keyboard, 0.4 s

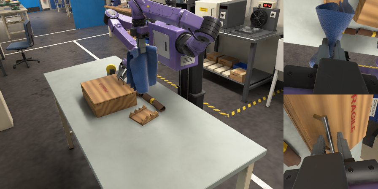R -189 624 1384, -62 77 -16, -69 -63 -36, 28. L -28 357 1105, 1 100 0, -49 1 87, 13. Base. Camera 1644, -4 48 87, 100 8 0

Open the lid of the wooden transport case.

R> a3 f5 s1 k1 j1 x3 L> x6
